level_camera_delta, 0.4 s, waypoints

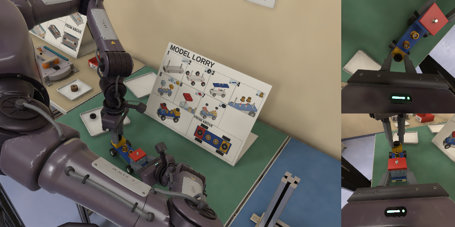R -68 757 608, -60 45 66, 74 0 67, 39. L -149 735 698, 0 100 0, -26 0 -97, 34. Base. Camera 807, 3 67 75, 100 -4 0

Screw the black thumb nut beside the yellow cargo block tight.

R500500500500500500490 L500501500500509500484 B500500500
